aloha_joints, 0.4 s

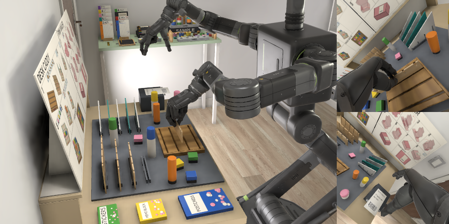R joints 97 69 -65 111 81 -83 31, 474 -312 279, 0 0 -100, 98 18 0, 96, tips 15 -12 123, 24 105 124, 6 106 125, -10 40 66, -21 39 60. L joints 91 22 -97 116 41 -91 96, 462 19 92, 10 5 -99, -99 0 -10, 0, tips 15 -39 124, 24 -53 125, 6 -53 125, -10 -43 56, -22 -42 50. Torso joints 254. Base. Camera 693 1106 676, -17 -88 -44, -98 19 -2
[1.581, 0.383, -1.689, 2.027, 0.712, -1.593, 1.673, 0.00, 0.015, -0.039, 0.124, 0.024, -0.053, 0.125, 0.006, -0.053, 0.125, -0.010, -0.043, 0.056, -0.022, -0.042, 0.050, 1.690, 1.205, -1.141, 1.940, 1.419, -1.457, 0.545, 1.00, 0.015, -0.012, 0.123, 0.024, 0.105, 0.124, 0.006, 0.106, 0.125, -0.010, 0.040, 0.066, -0.021, 0.039, 0.060, 0.254, 0.000, 0.000, 0.000]

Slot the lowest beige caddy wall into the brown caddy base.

[1.530, 0.363, -1.714, 2.176, 0.662, -1.718, 1.795, 0.00, 0.017, -0.055, 0.118, 0.022, -0.045, 0.122, 0.005, -0.045, 0.121, -0.010, -0.043, 0.056, -0.022, -0.041, 0.051, 1.689, 1.204, -1.141, 1.939, 1.418, -1.456, 0.545, 1.00, 0.015, -0.012, 0.123, 0.024, 0.105, 0.124, 0.006, 0.106, 0.125, -0.010, 0.040, 0.067, -0.021, 0.038, 0.060, 0.255, 0.000, 0.000, 0.000]
